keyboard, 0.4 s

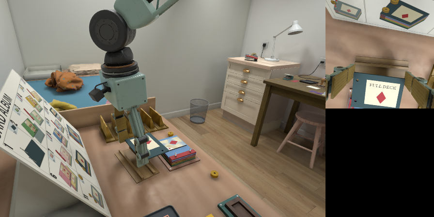R -84 349 488, 8 99 6, -55 -1 83, 124. Base. Camera 1218, 1 40 92, 100 -3 0

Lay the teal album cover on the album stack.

> d72 r6 w35 e4 x2
